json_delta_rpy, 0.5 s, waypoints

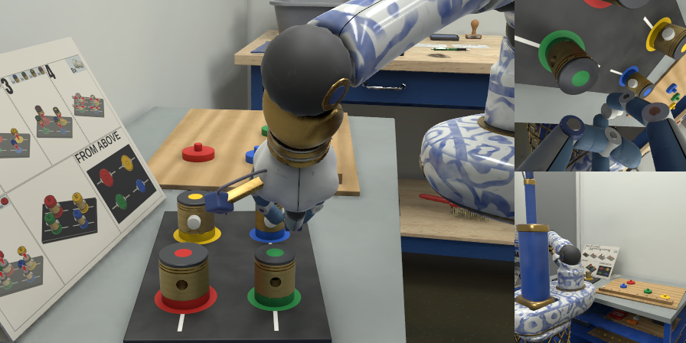R 400 409 102, 12 -58 -80, 17 -79 59, 26, tips 0 29 102, 15 8 148, -14 9 147. Base. Camera 314 1062 399, 18 -92 -34, -98 -19 0

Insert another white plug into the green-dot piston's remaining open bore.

{"arm": {"position": {"x": -0.2, "y": 1.1, "z": -1.1}, "rotation": {"roll": -0.1, "pitch": 0.0, "yaw": 0.0}, "grip": 0.07, "thumb": {"thumb_x": 0.0, "thumb_y": -0.1, "thumb_z": 0.0}, "index": {"index_x": -7.1, "index_y": -0.5, "index_z": -2.5}, "middle": {"middle_x": 7.6, "middle_y": -1.1, "middle_z": -3.0}}, "base": {"forward": 0.6, "left": 72.7, "turn_left": 0.0}}
